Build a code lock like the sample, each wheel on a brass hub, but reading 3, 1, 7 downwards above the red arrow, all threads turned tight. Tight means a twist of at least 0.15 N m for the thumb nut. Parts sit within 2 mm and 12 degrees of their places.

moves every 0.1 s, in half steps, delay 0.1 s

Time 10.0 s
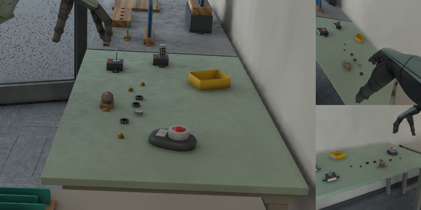C523 R448604616500600500593500537115t519487648i527625649m505626650r484626645e369601640

hold
R500504500
R500516500e500518500
R500534500e500536500
R500546500e498544502
R500550500e496544504
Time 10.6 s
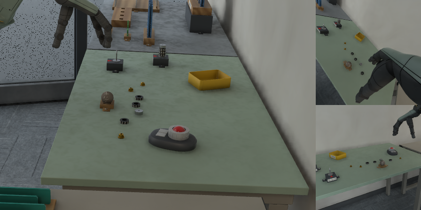C523 R448610616500600500593500537115t519487648i527625649m505626650r484626645e369605640

R500546500e498542502
R500540500e500540500
R500538500e500540500
R500540500e500540500
R500536500e502540500
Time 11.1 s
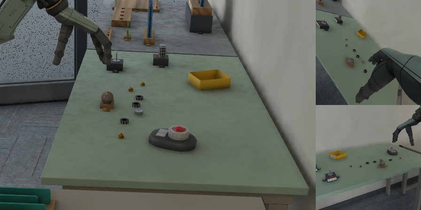C523 R448622616500600500593500537115t519487648i527625649m505626650r484626645e368617641

R500526502e506536497
hold
hold
hold
hold
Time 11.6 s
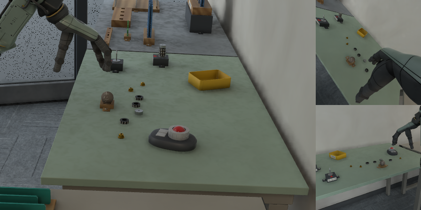C523 R448626616500600500593500537115t519487648i527625649m505626650r484626645e369624640

R500502500
hold
Ri499500500m500492500r500498500
Ri496500500m500469494r500477500
Ri494500499m501441472r501439484
Ri494500499m502441447r502429448
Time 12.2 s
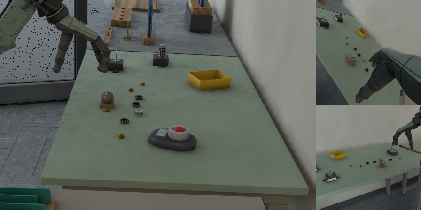C523 R448627616500600500593500537107t519487648i525625649m505601646r484608646e369624640

Rm502466455r502455439
Rm501489476r502487457
Rm501497492r501498487
Rm501499493r501500495
hold
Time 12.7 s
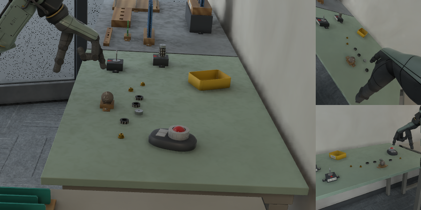C523 R448627616500600500593500537082t519487647i520625648m508552594r487547583e369624640

Rr500501498
R502502496500502498500t500503501i500490502
R505504492500506498500t500507501i500487502
R509508489502508496500t500509501i500486501
R513510485503510494500t500510500i500489500
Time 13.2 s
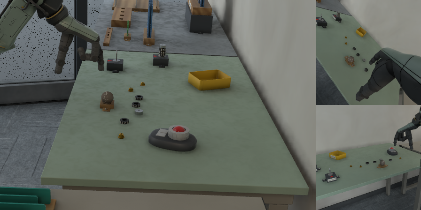C523 R449627615501600500594499535071t520492649i520613650m508553589r487548580e368624640

R516512481503514492500t500510500i500490499
R518514477503516490500t500510500i500490493
R520516476501518488500t500510500i501490488
R523520472501520488500t500510496i502491484
R525520470501522486500t500511489i502491488
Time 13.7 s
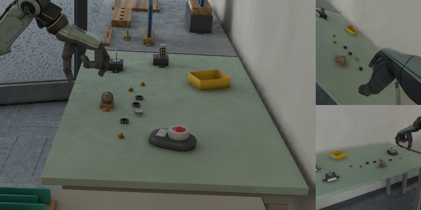C523 R454631609510599502597490520046t520509649i521594640m508553589r487548580e365625641

R525520470501522486500t501510484i501491494
R525522470501522486500t502509484i501491498
R527522470499522484500t502508490
R527520472499524484500t501509496i501495500
R527520472499524486500t500509499i500496500
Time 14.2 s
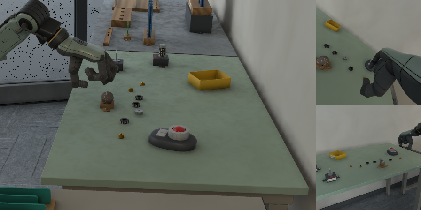C523 R462637600523597500597477499022t522525629i523581631m508553589r487548580e361628643

R527520472497522486500
R527520472495522486500t500502500i500499500
R527522472495524486500t500501500
R527522472495524486500
R527522472495522486500i500497499r500500499
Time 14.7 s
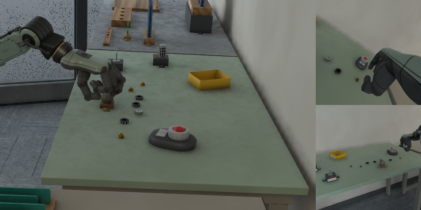C523 R470643592534594492591465479013t522533629i523578631m508552589r487548580e358630647

R529522472495522486500t500501500i500500499
R529522472495524486500i500501500
R526522474495524488500t500501500
R522522478493520489500r500500501
R520524484493514489500
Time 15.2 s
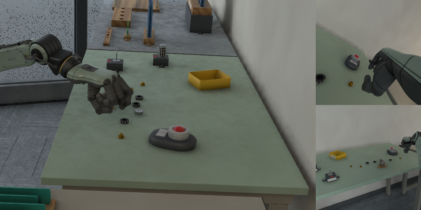C523 R478649583542589481580453462012t522534629i523578630m508552589r487548579e358631650

R513528489497510494500
R508526495498506496500
R504522498498504498500
R500520500
R500512500
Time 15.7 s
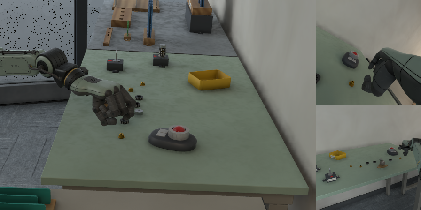C523 R480656581545586475575449458012t522534629i523578630m508552589r487548580e359631651

hold
hold
hold
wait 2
R502504502505484508500
R504508504508466519500
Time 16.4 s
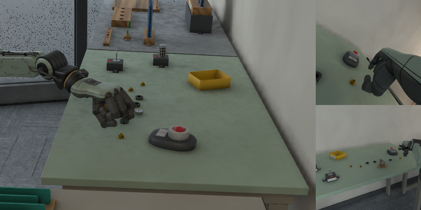C523 R480657581543587478578452461012t522534629i523578630m508552589r487548580e359631650

R505508507509452529500
R507510511509444537500
R509510515507442539500
R509510517503442536500
R507512515501446534500
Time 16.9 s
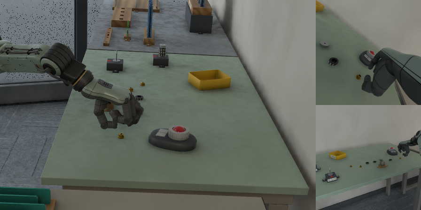C523 R481660585522598498598478499012t522534629i523578630m508552589r487548580e371621637

R505520512497454530500
R505528512496462526500
R503526508497476516500
R502516504
R498510502
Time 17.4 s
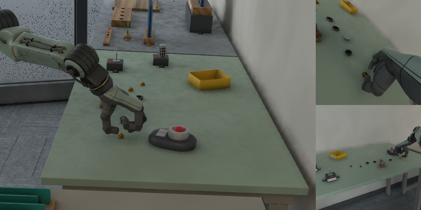C523 R482667588500600500595500532012t522534629i523578630m508552589r487548580e387604626

hold
R500500500500500500500
hold
R500500500
hold
hold
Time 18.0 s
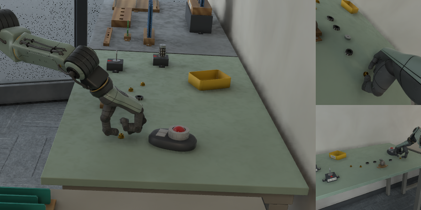C523 R482667588500600500595500532012t522534629i523578630m508552589r487548580e387604626

hold
R498502502
R498504504
R500506502
R500506502
R500506500
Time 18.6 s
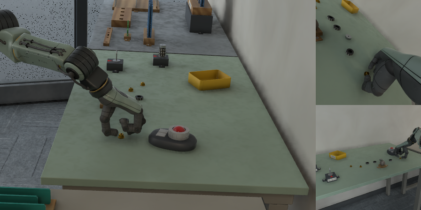C523 R481668588500600500595500532012t522534629i523578630m508552589r487548580e386605626

R500508500
R500506500
R500506500
R500508500
R498510500
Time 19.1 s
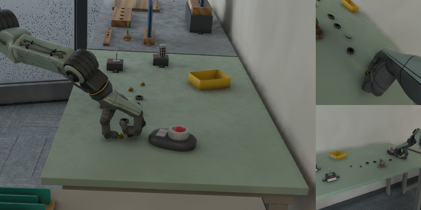C523 R481670588500600500595500532012t522534629i523578630m508552589r487548580e387604626

R500500500
hold
hold
hold
Ri499500501
hold
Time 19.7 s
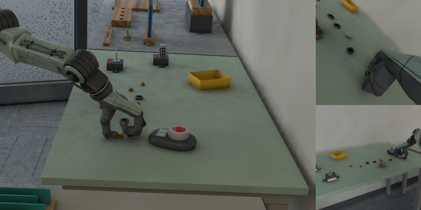C523 R482670588500600500595500532012t522534628i523578630m508552589r487548580e387604626

hold
R498502500t500504500i500497500
R496502502t500505500i500495500
hold
Ri500496500
Ri500496501
Rt500501500i500496501
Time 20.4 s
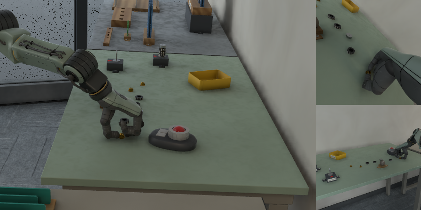C523 R481670588500600500595500532004t522539629i524573630m508552589r487548580e386605626

Rt500498500i500501500
Rt500501499i500499499m500500499r500500498
Rt501505498i501495498m500500496r500500496
Rt501506498i501494498
Ri501494498m500500496r500500496
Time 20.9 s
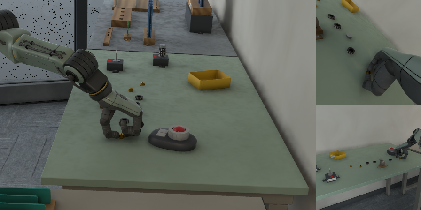C523 R481670588500600500595500532004t522539629i524571630m508553588r487549578e386605626

Rm500500496r500500497
Rm500500496r500500497
Rm500500496r500500497
Rt500507497m500500496r500501497
Rm500500496r500501497
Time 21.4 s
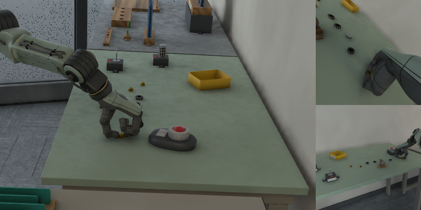C523 R481670588500600500595500532004t522539629i524570630m508553581r487549573e386605626

hold
R500496500m500501498r500501497
R500488500
R500462504
R499430514500498500500t501506497r499501499
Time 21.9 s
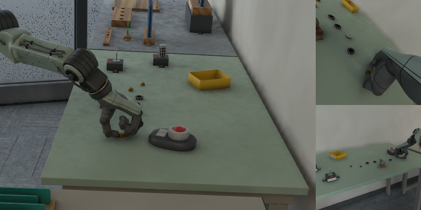C523 R481669588500600500595500532004t522539629i524571631m508554576r487550568e386605626

R496430544502494500500
R493452584502492500500r500501500
R490474612500490502500
R489484624500486502500
R487488625502486500500i501493497
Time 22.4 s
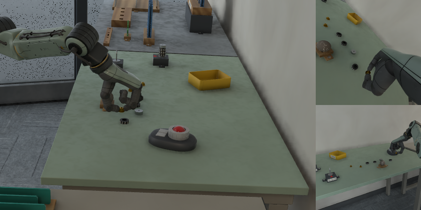C523 R479654608500600499592500539004t522539629i524571631m508554576r486552567e382615639

R487488625502486500500
R487490625502486502500
R489490628502486502500
R489490628502486500500
R487490625502488500500
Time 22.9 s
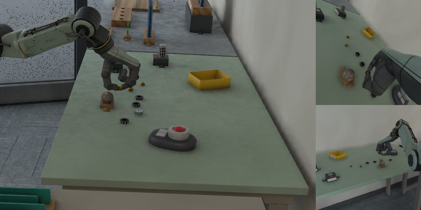C523 R476651643500600499586500550004t522539629i524570631m508554576r486552568e377624654

R487488623502488500500
R489488624502486500500
R487490623502486502500
R487488623502486502500
R487488623502486500500
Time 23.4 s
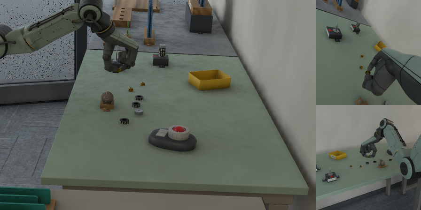C523 R473648674500600499580501559004t522539629i524570631m508554576r486552568e374626665

R487490623502488500500
R489488622502488500500t500504498i501495497
R489488622502486500500t500505498
R487488621502486500500t500504498
R487490623502488500500t500504499i501496498r500500501
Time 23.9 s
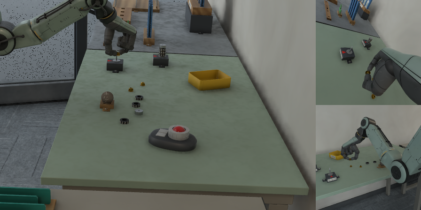C523 R470645708499600500572501569004t522538629i524570631m508554576r486552568e375626677

R488496617500488498500t500504498m500500501
R489508605500488498500t500505498i501495497
R493520576502492500500m500501500
R497524536t500506498i501494497m500500499r500500499
R499518508t500507497
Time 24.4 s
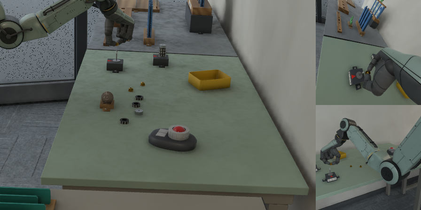C523 R467647739499600499564501577005t522538629i524570630m508554577r486552568e376624689

R500508498
hold
hold
hold
hold
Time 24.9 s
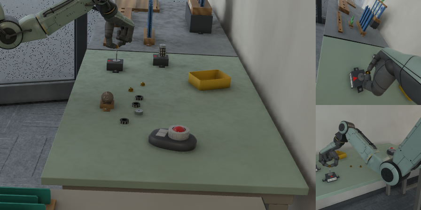C523 R467648739500600500564500576004t522538629i524570630m508554576r486552567e376625689

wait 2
R500502500
R502504502
R502504504500498500500
R502504504
R502506502
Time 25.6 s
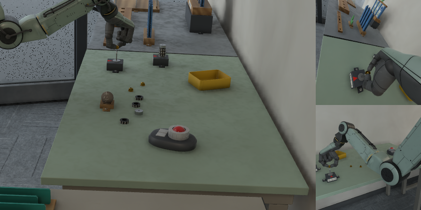C523 R467649739499600500564500577004t522538629i524570630m508554576r486552567e376625689

R500508500
R500510500
R500510500
R500512500
R500512500
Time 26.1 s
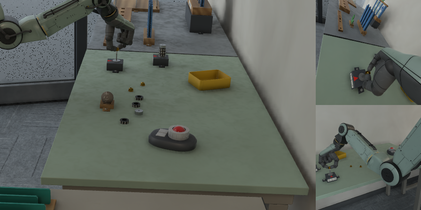C523 R467651739500600500564500577004t522538629i524570630m508554576r486552567e375625689

R500510500
R500510500
R500510500
R500510500
R500510500
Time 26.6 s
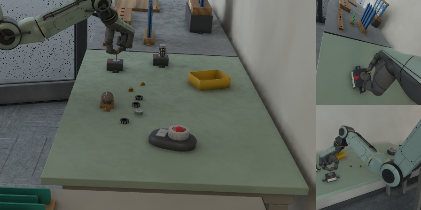C523 R467655739500600500564500577004t522538629i524570630m508554576r486552567e374626688

R500512500
R500512500
R500510500
R500510500
R498510500
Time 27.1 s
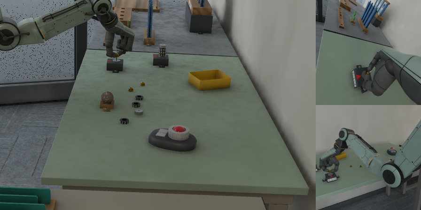C523 R467658739499600500564500577004t522538629i524570630m508554576r486552567e374626688

R498510500
R500512500
R500512500
R500512500
R500508500
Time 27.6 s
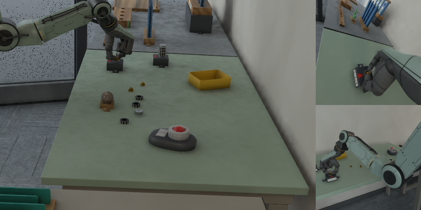C523 R467661739499600500564500577004t522538629i524570630m508554576r486552567e373626688

R500500500
hold
hold
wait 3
Rt501506497
Rt500503499i500497499
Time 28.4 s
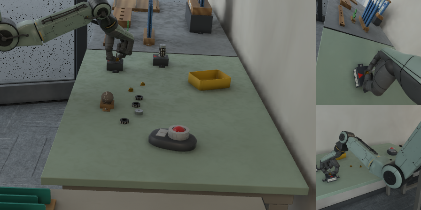C523 R467661739500600500564500577004t522538629i524570630m508554576r486552567e373626688

Rt499500500i500501500
Rt500499500
hold
Rt501498500i500502500
Rt500497500
Rt500495500i499504500
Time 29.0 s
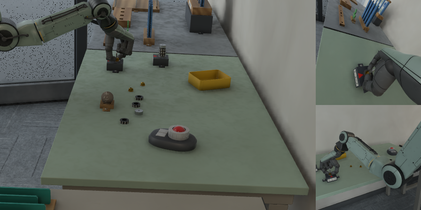C523 R467661739500600500564500577006t522537629i524571630m508554576r486552567e373627688

Rt500497500
Rt500499500
Rt500501500i500503500m500499503r500499503
Ri500502500m500499506r500498506
Rt500501500m500499506
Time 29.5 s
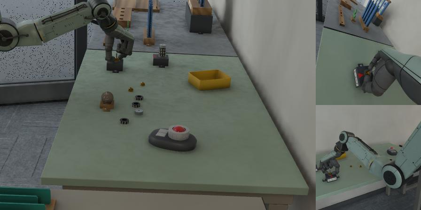C523 R467661739500600500564500577011t522534629i524576630m508553578r486551569e373627688

Rm500500505r500499504
Rt500501500m500500505r500499504
Rt500500499i500501500
R500494500t500496500i499504500m500500503r500499503
R498484500t500493500i499507500m500500503r500500503
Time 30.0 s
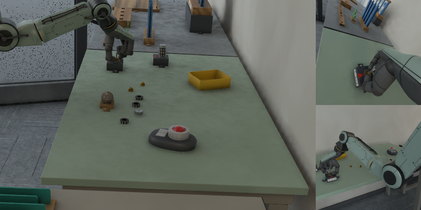C523 R467661739500600500564500577010t522535629i524577630m508552586r487549576e373627688

R500460500
R500430500
R502416482502506498500m500500501r500500501
R506420452504514496500
R509446418507524495500
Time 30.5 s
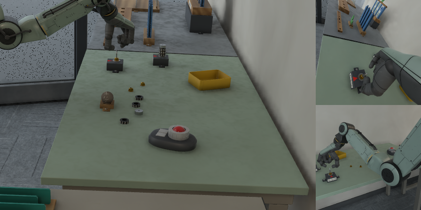C523 R467648738501600501565499576021t522528629i523584630m508552589r487549579e375625688

R513484393507534493500
R515508379507538491500
R513512375507538489500
R513512375507540489500
R513514375505540486500
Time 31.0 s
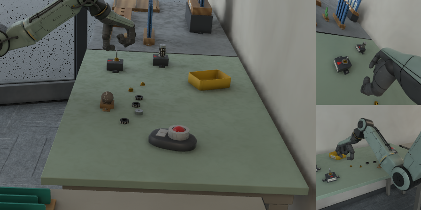C523 R471642706512599507586487549021t522528629i523584630m508552589r487549580e365631676

R513514377503540486500
R513514379503540486500
R515512377501538486500
R515512377501538486500
R513514379499540486500
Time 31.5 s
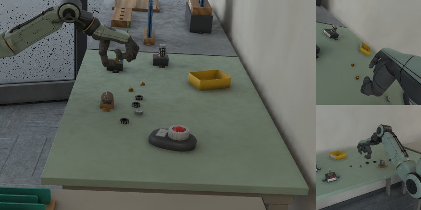C523 R475645675525597505595475517021t522528629i523584630m508552589r487549580e356635670

R513514379499540486500
R515512379497540486500
R515512379495540486500
R515514381495540486500
R517514381493540485500
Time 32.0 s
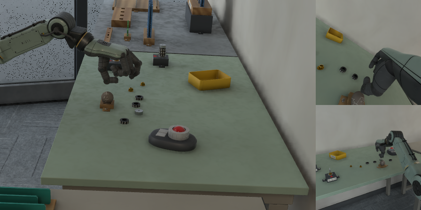C523 R479648641537593494591462482021t522528629i523584630m508552589r487549580e351636666

R516512383491540485500
R516514385491540487500
R512526411493530489500
R507542448495518493500
R504538478
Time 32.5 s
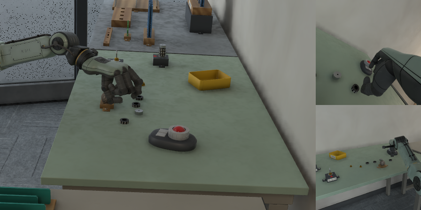C523 R483652610542587476575451455021t522528629i523584630m508552589r487549580e355634662

R503518494498504500500
hold
R500502500
hold
hold
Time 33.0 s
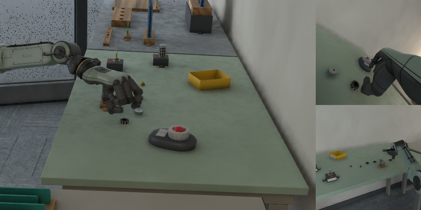C523 R484657607542586472572450453021t522528629i523584630m508552589r487549580e355634662

R500500502502500502500
R499504506509500513500
R499508512518500528500
R499510516525500538500
R498512520528500545500
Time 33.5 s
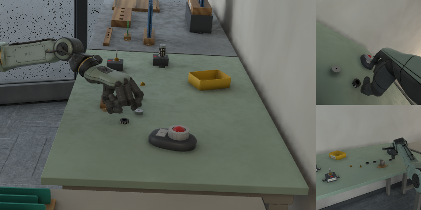C523 R483659608533592479577461449021t522528629i523584630m508552589r487549580e359633661

R496518518528500543500
R497532514521500532500
R497540508512500521500
R500530504
R500516502
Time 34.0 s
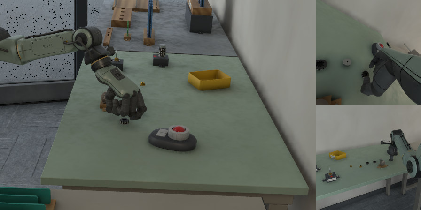C523 R481666613501600499584499445021t522528629i523584630m508552589r487549580e373626656

hold
hold
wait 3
R500500500
hold
R500500500502500500500
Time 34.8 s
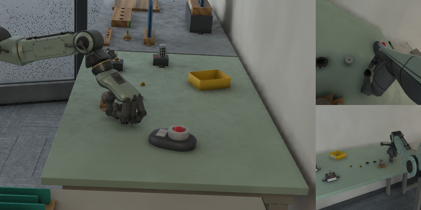C523 R481669614500600499584499445021t522528629i523584630m508552589r487549580e373626656

hold
hold
R502500498t500502500i500498500
Rt500505500i500495500
hold
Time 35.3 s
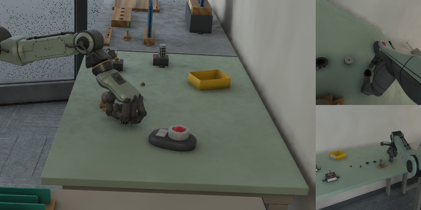C523 R481669614500600500584500445019t522529629i523583630m508552589r487549580e374626655

Ri500495500
Rt500502500i500495500
Ri501495500
Rt500502500i501495500
Rt500503500i501495500
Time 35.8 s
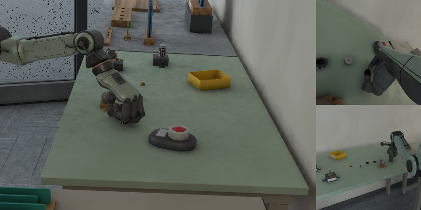C523 R481669614500600500584500445010t522534629i524575631m508552589r487549580e374625655

Rt500499500i500499500
Rt500502499i500498499m500500499r500500499
Rt501504498i501496498m500500496r500500496
hold
Rt501506498i501494498m500500496r500500496
